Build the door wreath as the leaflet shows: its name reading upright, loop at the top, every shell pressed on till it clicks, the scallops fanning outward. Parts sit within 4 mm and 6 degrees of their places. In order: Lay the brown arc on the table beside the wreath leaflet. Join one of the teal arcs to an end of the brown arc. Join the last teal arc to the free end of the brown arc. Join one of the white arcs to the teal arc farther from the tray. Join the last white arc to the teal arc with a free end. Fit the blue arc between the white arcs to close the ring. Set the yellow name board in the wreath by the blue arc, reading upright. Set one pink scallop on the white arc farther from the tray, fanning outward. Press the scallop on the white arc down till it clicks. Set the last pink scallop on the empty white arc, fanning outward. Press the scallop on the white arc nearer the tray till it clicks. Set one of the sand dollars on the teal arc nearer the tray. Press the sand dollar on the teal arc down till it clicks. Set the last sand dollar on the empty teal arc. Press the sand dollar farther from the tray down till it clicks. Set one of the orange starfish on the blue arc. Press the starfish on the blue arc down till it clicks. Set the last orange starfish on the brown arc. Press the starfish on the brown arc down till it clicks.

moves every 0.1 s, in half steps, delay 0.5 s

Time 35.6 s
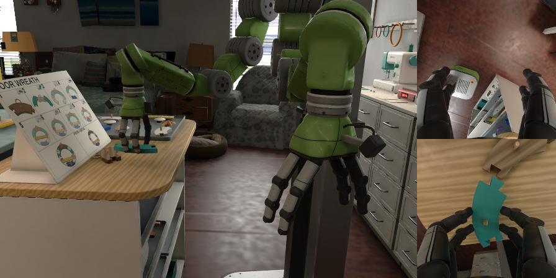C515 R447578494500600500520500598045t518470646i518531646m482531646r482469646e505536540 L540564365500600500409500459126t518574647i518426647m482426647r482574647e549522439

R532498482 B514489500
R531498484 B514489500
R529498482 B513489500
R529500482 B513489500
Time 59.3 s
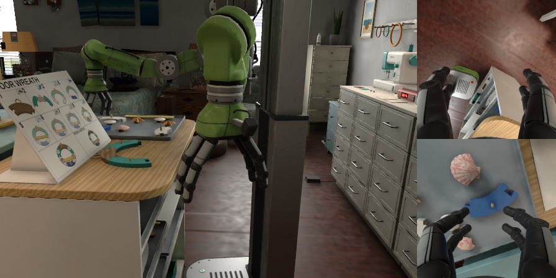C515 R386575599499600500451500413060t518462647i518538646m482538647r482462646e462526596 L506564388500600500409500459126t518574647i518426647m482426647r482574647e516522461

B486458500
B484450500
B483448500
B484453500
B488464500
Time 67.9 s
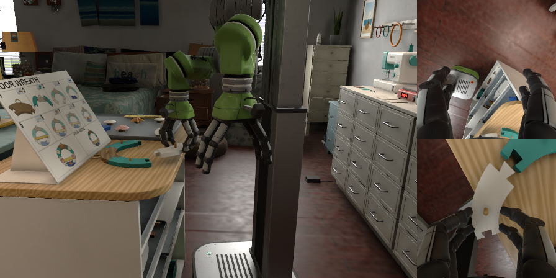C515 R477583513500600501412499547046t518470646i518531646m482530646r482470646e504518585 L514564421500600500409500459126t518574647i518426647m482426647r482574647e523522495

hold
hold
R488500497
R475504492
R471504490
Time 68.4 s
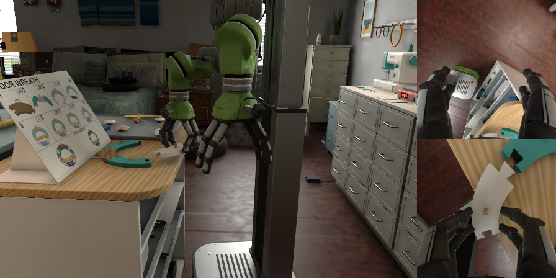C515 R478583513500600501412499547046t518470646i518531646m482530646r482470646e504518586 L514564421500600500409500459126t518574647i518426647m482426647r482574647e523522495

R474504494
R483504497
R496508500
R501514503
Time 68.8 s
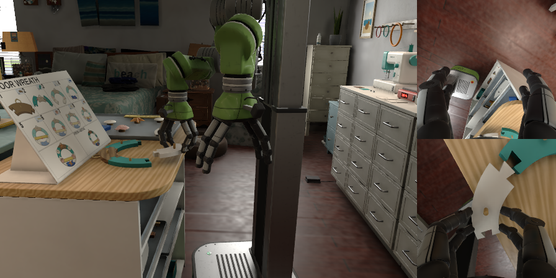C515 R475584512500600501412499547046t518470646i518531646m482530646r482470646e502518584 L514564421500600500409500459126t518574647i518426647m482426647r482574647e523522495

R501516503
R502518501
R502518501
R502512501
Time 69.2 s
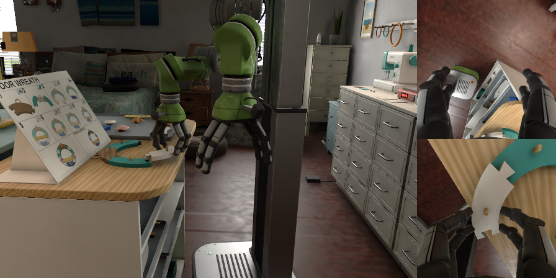C515 R471586511500600501412499547046t518470646i518531646m482530646r482470646e500518582 L514564421500600500409500459126t518574647i518426647m482426647r482574647e523522495

hold
R502500504
hold
Rt500508499i500489498m500489498r500511498
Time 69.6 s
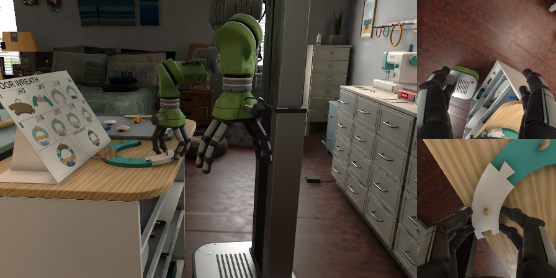C515 R471590511500600501412499547046t518470646i518531646m482530646r482470646e500519581 L514564421500600500409500459126t518574647i518426647m482426647r482574647e523522495

Rt500503499i500496499m500496499r500504499
Rt500499500i500501500m500501500r500499500
Rt500499500i500501500m500501500r500499500
Rt500498500i500502500m500502500r500498500
Rt500498500i500502500m500502500r500498500
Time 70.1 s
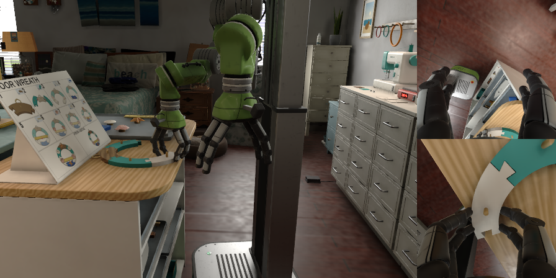C515 R471590511500600501412499547049t518468646i518533646m482532647r482468646e500519582 L514564421500600500409500459126t518574647i518426647m482426647r482574647e523522495

Rt500495500i500505500m500506500r500495500
Ri500504500m500505500
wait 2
R501494503
R501470505
R500444512
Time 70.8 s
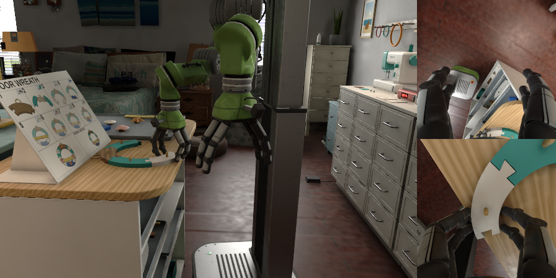C515 R471590511500600501412499547057t518464646i518536646m482536647r482464646e500519582 L514564421500600500409500459126t518574647i518426647m482426647r482574647e523522495

R495430536500496500500
R488432567500490500500e506494548
R481454598501486498500e512510570
R476480618501482498500
R473496626503480499500e520522584
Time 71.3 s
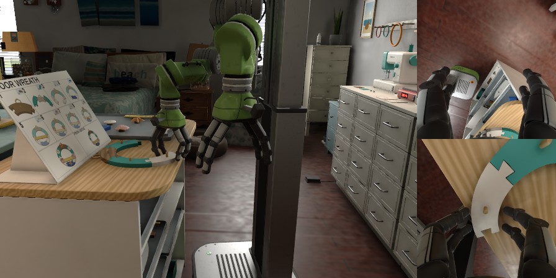C515 R471586511500600500412499547059t518463646i518537646m482538646r482463646e501517583 L514564421500600500409500459126t518574647i518426647m482426647r482574647e523522495

R475500627503480499500e524526580
R474500629503482499500
R474500629503482499500
R474502629504480500500
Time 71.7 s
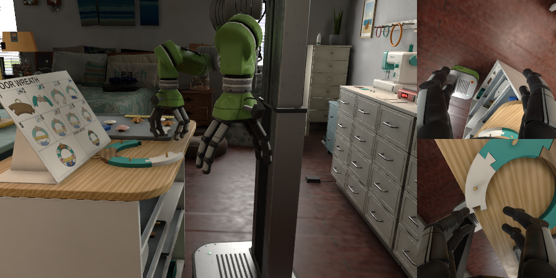C515 R467574527500600499408500540059t518463646i518537646m482538646r482463646e503519598 L514564421500600500409500459126t518574647i518426647m482426647r482574647e523522495

R474504629504480500500
R476506621503482499500
R480510607503484499500
R485522580502488501500
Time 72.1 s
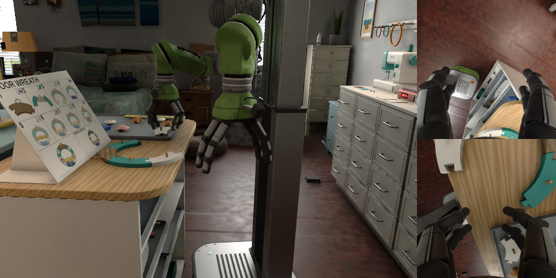C515 R461574554500600499404500527059t518463646i518537646m482538646r482463646e510523616 L514564421500600500409500459126t518574647i518426647m482426647r482574647e523523495

R489528554502492501500
R494522529
hold
hold
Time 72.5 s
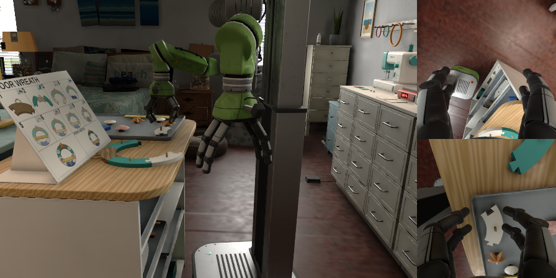C515 R455575579500600499401500513059t518463646i518537646m482538646r482463646e517525626 L514564421500600500409500459126t518574647i518426647m482426647r482574647e523523495

hold
R502500504
hold
hold
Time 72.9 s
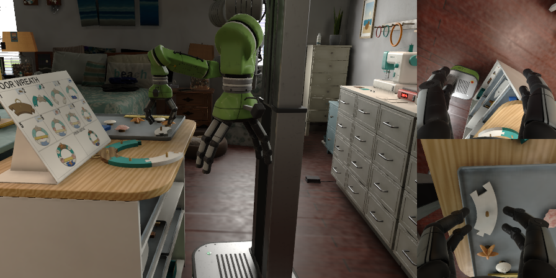C515 R453579589500600500400500508059t518463646i518537646m482538646r482463646e519527627 L514564421500600500409500459126t518574647i518426647m482426647r482574647e523523495

hold
R501518503
R502538504
R502544504
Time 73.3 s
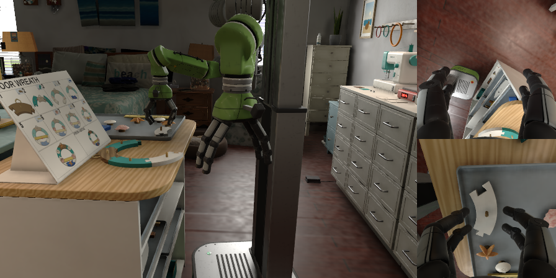C515 R453579589500600500400500508059t518463646i518537646m482538646r482463646e520527627 L514564421500600500409500459126t518574647i518426647m482426647r482574647e523523495

R501536503t500503500i500497500m500497500r500503500
R501522503t500505500i500495500m500495500r500505500
hold
R502502501t500505500i500495500m500495500r500505500
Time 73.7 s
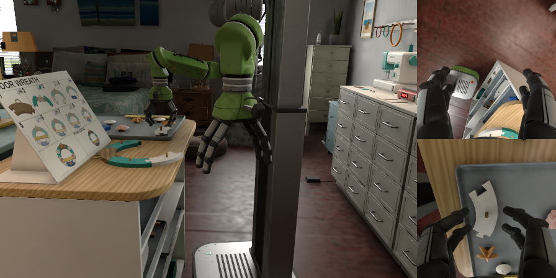C515 R453583589500600500400500508059t518463646i518537646m482538646r482463646e520528627 L514564421500600500409500459126t518574647i518426647m482426647r482574647e523523495

Rt500505500i500495500m500495500r500505500
R501500503t500505500i500500501m500495500r500505500
Rt500502500i500497500m500497500r500502500
Rt500505498i500491498m500492498r500508498
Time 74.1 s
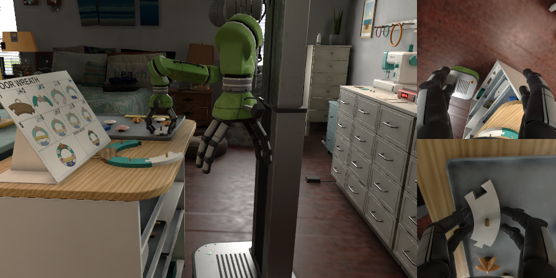C515 R453589589500600501400500508052t518467646i518534646m482534647r482466646e520530627 L514564421500600500409500459126t518574647i518426647m482426647r482574647e523523495

Rt500509497i500484496m500485496r500514496
Rt500511497i500483496m500484496r500515496
Rt500510498
Ri500485497
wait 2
R501472503500498500500
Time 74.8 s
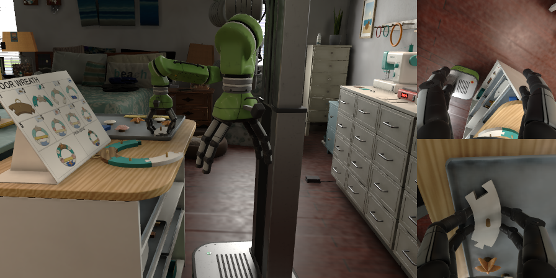C515 R453589589500600500400500508046t518470646i518532646m482531646r482470646e520531627 L514564421500600500409500459126t518574647i518426647m482426647r482574647e523523495

R500446500500490500500
R501432494500468500500e490488494
R503436488500446500500e486494492
R502458485500430500500e486498492
R501482482501422498500
R502496480501418498500
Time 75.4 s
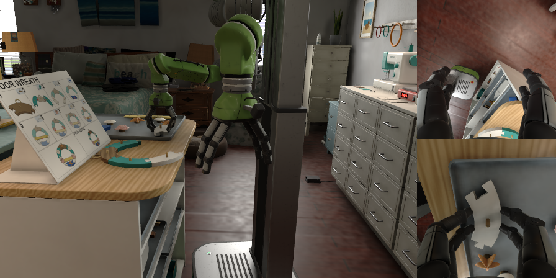C515 R453583589499600500400499505046t518470646i518532646m482531646r482470646e520528627 L514564421500600500409500459126t518574647i518426647m482426647r482574647e523523495

R502500480500416500500
R504500481500416500500
R505500480500418500500
R505500480498418499500
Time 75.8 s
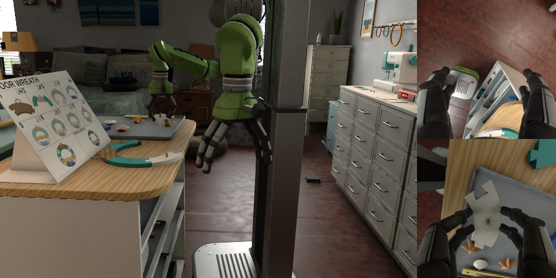C515 R453574585499600500409499458046t518470646i518532646m482531646r482470646e517528626 L514564421500600500409500459126t518574647i518426647m482426647r482574647e523523495

R504500481498418499500
R502498480500416500500
R502498480500416500500
R503500479500418500500
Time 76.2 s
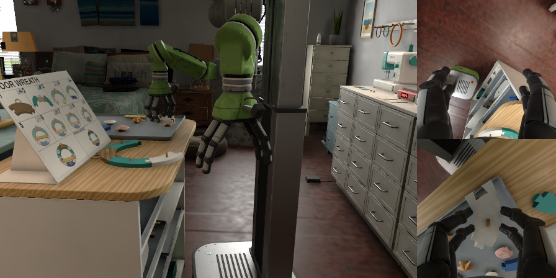C515 R454574581499600500451500413046t518470646i518532646m482531646r482470646e515531624 L514564421500600500409500459126t518574647i518426647m482426647r482574647e523523495

R502500480500418500500e492498490
R504498481500418500500e493494491
R504498481500416500500e493496491
R504500481498416499500e492500490
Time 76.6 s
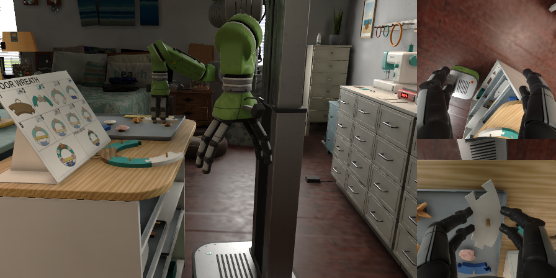C515 R455574576500600500512500401046t518470646i518532646m482531646r482470646e513533622 L514564421500600500409500459126t518574647i518426647m482426647r482574647e523523495

R503498479497416501500e492500490
R503498479499418502500e492500490
R504498481499418502500e493498489
R504498481500416500500e493498489
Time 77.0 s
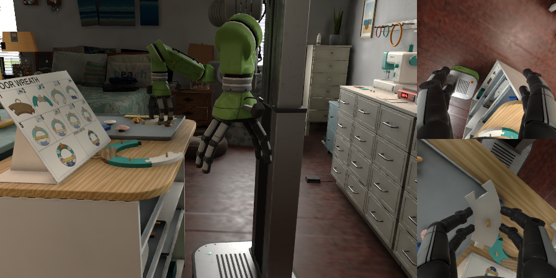C515 R455575571500600500567500426046t518470646i518532646m482531646r482470646e511533620 L514564421500600500409500459126t518574647i518426647m482426647r482574647e523523495

R504500481500416500500e493498489
R502500480500416500500e493498489
R503498479499418502500e493498489
R505498480497418501500
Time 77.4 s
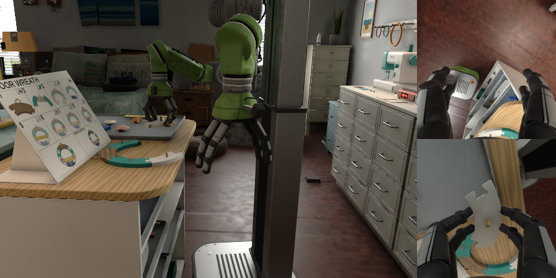C515 R455574567500600500598500479046t518470646i518532646m482531646r482470646e509533618 L514564421500600500409500459126t518574647i518426647m482426647r482574647e523523495

R504498481498418499500
R504498481500418500500e489502484
R502502480499418502500e494500487
R503512483499426502500e494512487 Le500498500
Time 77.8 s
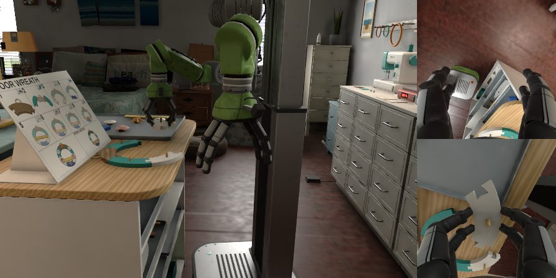C515 R456575562500600500591500540046t518470646i518532646m482531646r482470646e508532615 L514564421500600500409500459126t518574647i518426647m482426647r482574647e523523495

R504524486500436500500
R503536490500456500500
R502542497499476502500
R502528501497490501500
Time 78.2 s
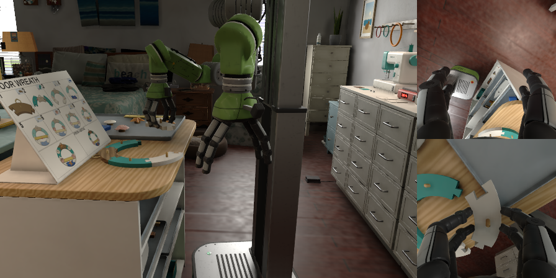C515 R456575557501600500551499586046t518470646i518532646m482531646r482470646e506533612 L514564421500600500409500459126t518574647i518426647m482426647r482574647e523523495

R502508501
R502500501500500500500
hold
hold
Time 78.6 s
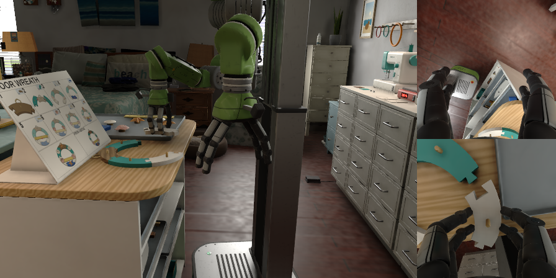C515 R457582555500600501519499598046t518470646i518532646m482531646r482470646e505538611 L514564421500600500409500459126t518574647i518426647m482426647r482574647e523522495

hold
hold
hold
hold
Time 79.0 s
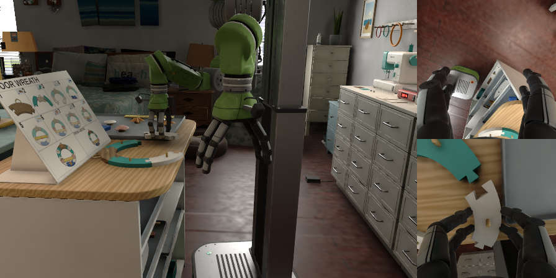C515 R457583554501600501517499598046t518470646i518531646m482531646r482470646e505539611 L514564421500600500409500459126t518574647i518426647m482426647r482574647e523522495

hold
R489502498
R478504494
R473502491
R476502493
R486506496
R494508499499498502500
R499514502
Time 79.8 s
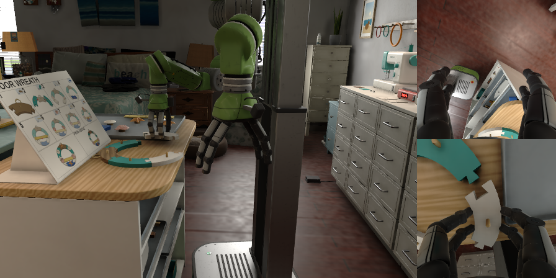C515 R455584554501600501518499598046t518470646i518532646m482531646r482470646e504539610 L514564421500600500409500459126t518574647i518426647m482426647r482574647e523522495

R501516503
R502520501
R502518501
R502512501
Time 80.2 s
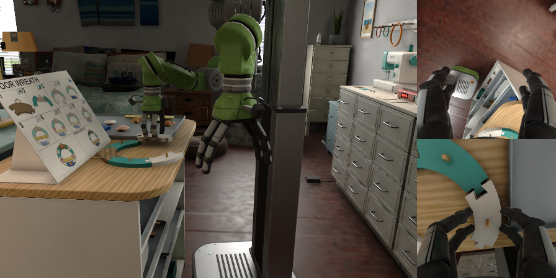C515 R451585552501600501517499598046t518470646i518531646m482531646r482470646e501539607 L514564421500600500409500459126t518574647i518426647m482426647r482574647e523522495

hold
hold
Rt500507499i500488498m500489498r500510498
Rt500503500i500496500m500496500r500504500
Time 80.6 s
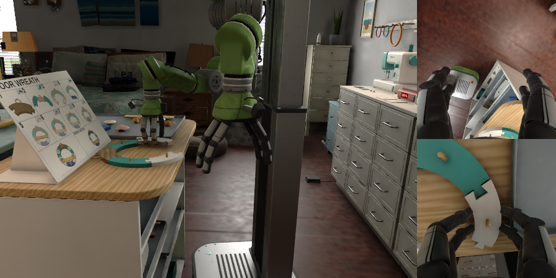C515 R450589552500600501517499599046t518470646i518531646m482531646r482470646e501541608 L514564421500600500409500459126t518574647i518426647m482426647r482574647e523522495

Rt500499500i500501500m500501500r500499500
Rt500499500i500501500m500501500r500499500
Rt500498500i500502500m500502500r500498500
Rt500498500i500502500m500502500r500498500
R502500504t500495500i500505500m500504500r500495500
Ri500506500m500504500
Ri500507500
Ri500508500
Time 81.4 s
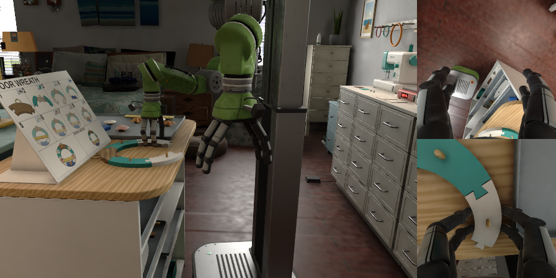C515 R450590552500600500517499599050t518468646i518533646m482533647r482468646e501541608 L514564421500600500409500459126t518574647i518426647m482426647r482574647e523522495

R502496504i500508500
R501474505500502500500i500509500
R495448509500506500500t500499500i500509500m500501500r500499500
R477430519498516499500i500503500
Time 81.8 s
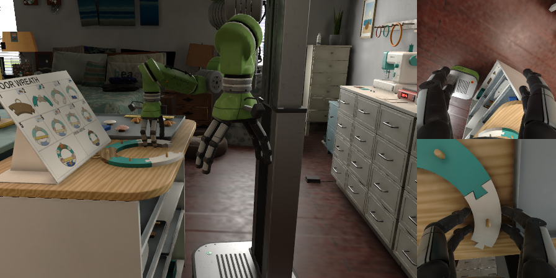C515 R450590552500600501517499599055t518463646i518534646m482537647r482464646e502541608 L514564421500600500409500459126t518574647i518426647m482426647r482574647e523522495

R454428533498530499500i500497500
R428450550500548500500
R409478562501562498500
R400494570501568498500i500498500
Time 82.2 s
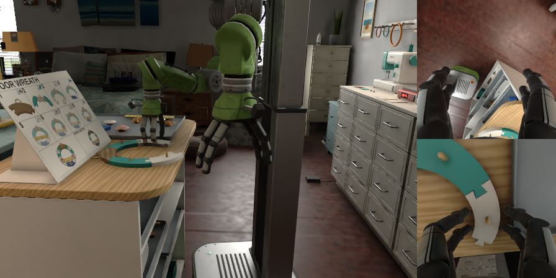C515 R450585553500600501519499598063t518463646i518542646m482537647r482463646e501539608 L514564421500600500409500459126t518574647i518426647m482426647r482574647e523522495

R399498572502570501500
R399500572501570503500
R399498572501568503500
R399498572501568503500
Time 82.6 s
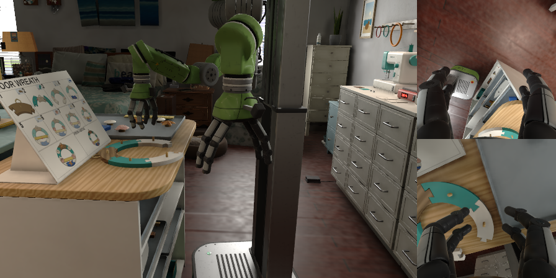C515 R436574562501600500550500587061t518462646i518539646m482538646r482463646e494532608 L514564421500600500409500459126t518574647i518426647m482426647r482574647e523522495

R400498570501568503500
R403502568501566503500
R412508561501560503500
R437520546501544503500
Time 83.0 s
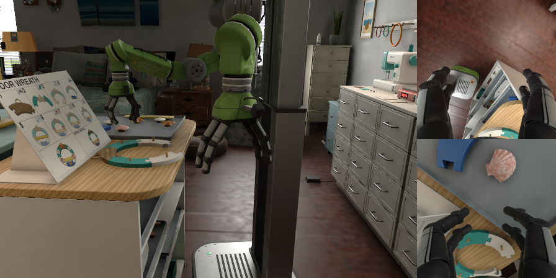C515 R413574577502600500586499551061t518462646i518539646m482538646r482462646e481528609 L514564421500600500409500459126t518574647i518426647m482426647r482574647e524522495

R462526528501526503500
R485520514502512504500
hold
R503500499
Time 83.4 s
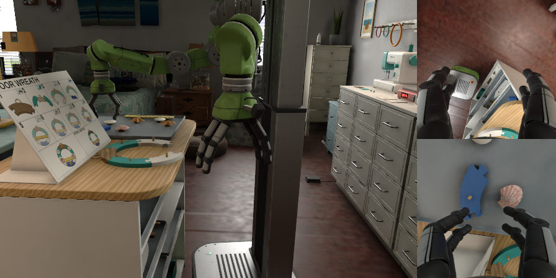C515 R392575591502600499600498505061t518462646i518538646m482538646r482462646e465521612 L514564421500600500409500459126t518574647i518426647m482426647r482574647e524522495

R500498500499500502500
hold
hold
hold
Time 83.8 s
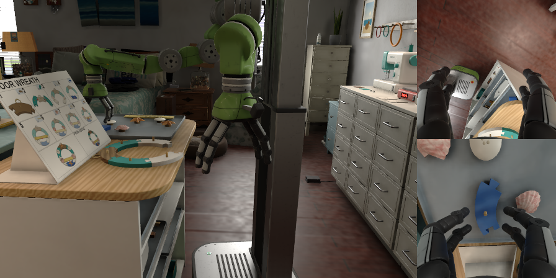C515 R387579595501600500600499492061t518462646i518538646m482538646r482462646e461520613 L514564421500600500409500459126t518574647i518426647m482426647r482574647e524522495

R503498502
hold
R503502502
R502520501
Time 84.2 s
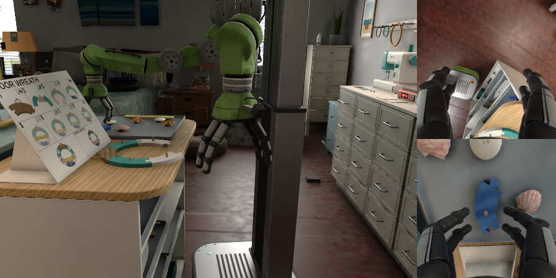C515 R387579594501600500600499492061t518462646i518538646m482538646r482462646e461520613 L514564421500600500409500459126t518574647i518426647m482426647r482574647e524522495

R502536501
R502540501
R502536501t500503500i500497500m500497500r500502500
R503522502t500505500i500495500m500495500r500505500
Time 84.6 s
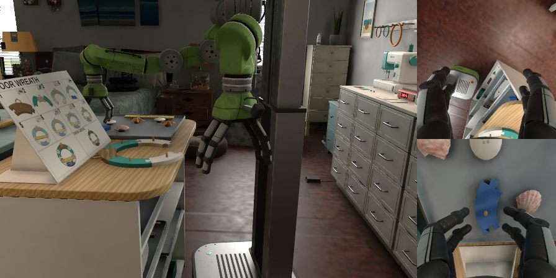C515 R387580594501600500600499492061t518462646i518538646m482538646r482462646e461520613 L514564421500600500409500459126t518574647i518426647m482426647r482574647e524522495

R503508502
Rt500505500i500495500m500495500r500505500
R502500501t500505500i500495500m500495500r500505500
Rt500505500i500495500m500495500
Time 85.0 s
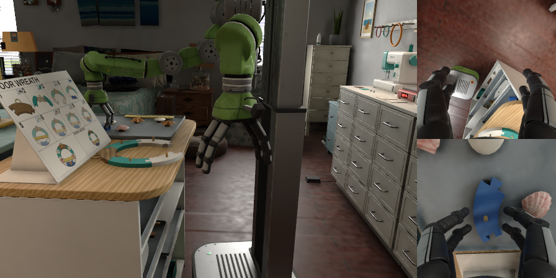C515 R387588594501600500600499492060t518462646i518538646m482538647r482463646e461523613 L514564421500600500409500459126t518574647i518426647m482426647r482574647e524522495

Rt500501500i500499500m500499500r500501500
Rt500504499i500493499m500493499r500506499
Rt500508498i500487497m500487497r500512497
R503496502t500511497i500484496m500483495r500516496
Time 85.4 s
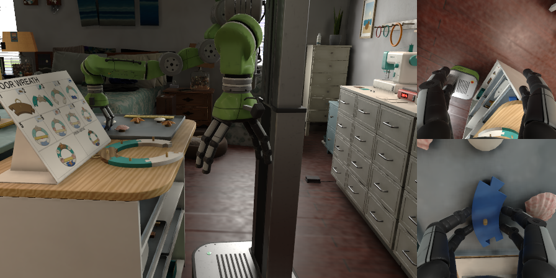C515 R387589594501600500600499492048t518469647i518533646m482532647r482468646e461523613 L514564421500600500409500459126t518574647i518426647m482426647r482574647e524522495

R504474500500504500500m500484496r500515497
R511448497500508500500
R531432488500524500500i500486497
R555434475500546500500
R576456462500564500500e558504493
R589484453499576497500e564516490
R595498450499582497500
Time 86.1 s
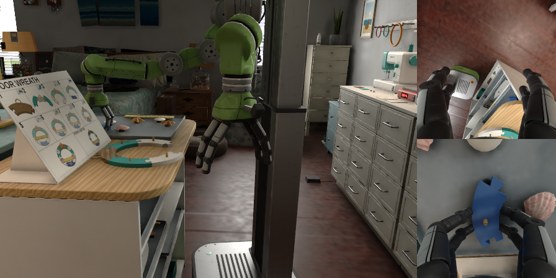C515 R387585594501600500600499490045t518470646i518531646m482531646r482469646e462522613 L514564421500600500409500459126t518574647i518426647m482426647r482574647e524522495

R595502450499584497500
R593502446499584497500
R591500442499584497500
R588500439499584497500
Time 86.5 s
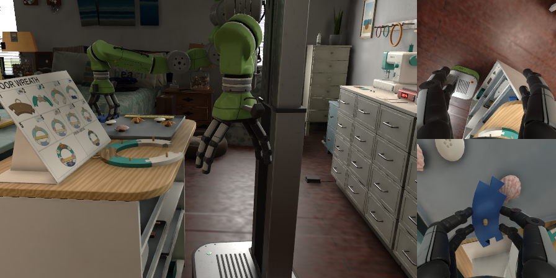C515 R400574587499600500589501455045t518470646i518531646m482531646r482469646e475523611 L514564421500600500409500459126t518574647i518426647m482426647r482574647e524522495

R585500436499584497500
R581500432499584497500
R578500428498584499500e529492487
R576500424498582499500e520496482
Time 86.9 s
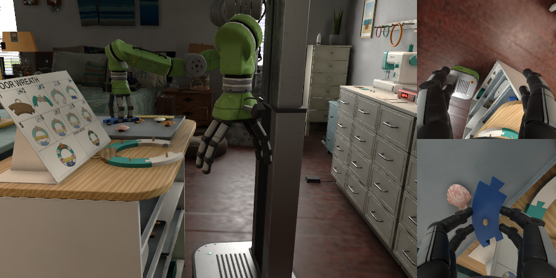C515 R419574576499600500547500412045t518470646i518531646m482531646r482469646e490524611 L514564421500600500409500459126t518574647i518426647m482426647r482574647e524522495

R573500420498582499500e514492476
R570500418498584499500e510494468
R567502419498582499500
R564508424498576499500
